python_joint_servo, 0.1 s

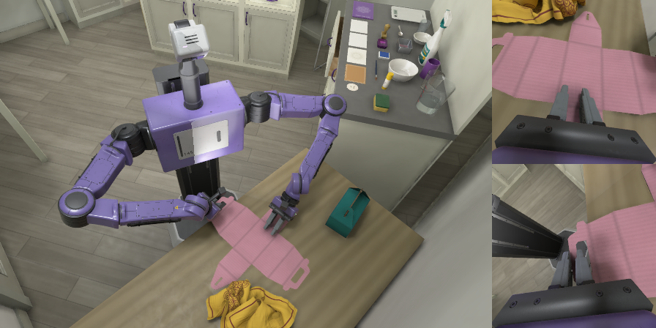R joints 99 42 68 126 103 62 -62, 284 -14 858, -39 44 -81, 88 44 -19, 13. L joints 94 75 65 127 85 33 -30, 450 149 840, 32 -64 -70, -90 -44 -1, 24. Torso joints 682. Base. Camera 867 -152 1916, -55 24 -80, 37 93 3
right.servo_j([1.725, 0.734, 1.194, 2.206, 1.799, 1.076, -1.081])
right.gripper.move(0.013)
left.servo_j([1.637, 1.309, 1.138, 2.210, 1.479, 0.576, -0.520])
left.gripper.move(0.024)
torso.move(0.682)
base.move(0.000, 0.000, 0.000)

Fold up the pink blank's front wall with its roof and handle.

right.servo_j([1.735, 0.643, 1.250, 2.047, 1.961, 1.305, -1.155])
right.gripper.move(0.010)
left.servo_j([1.632, 1.300, 1.134, 2.202, 1.481, 0.577, -0.523])
